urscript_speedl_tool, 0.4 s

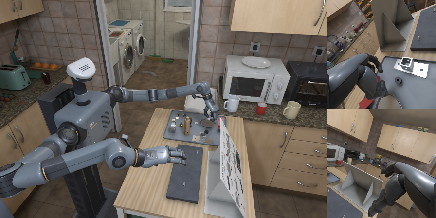R 20 649 599, 44 82 37, 89 -46 -4, 96, tips 17 -13 122, 29 106 123, 6 107 125, -18 107 121. L 308 892 1183, -3 100 -1, -63 -1 78, 12, tips 17 -26 108, 26 -65 109, 6 -43 75, -13 -41 66. Base. Camera 1005, 0 56 83, 100 0 0

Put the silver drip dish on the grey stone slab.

speedl(in_tool([0.000, 0.000, 0.000, 0.00, 0.00, 0.00]), a=5) # right
rq_move(0) # right
set_thumb([0.000, 0.000, 0.000]) # right
set_index([0.000, 0.000, 0.000]) # right
set_middle([0.000, 0.000, 0.000]) # right
set_ring([0.000, 0.000, 0.000]) # right
speedl(in_tool([-0.105, 0.021, 0.133, -0.34, -0.17, 0.09]), a=5) # left
rq_move(228) # left
set_thumb([0.000, -0.002, 0.000]) # left
set_index([0.000, 0.000, 0.003]) # left
set_middle([0.000, 0.001, -0.004]) # left
set_ring([0.000, 0.003, 0.000]) # left
set_base([0.000, 0.000, 0.000])
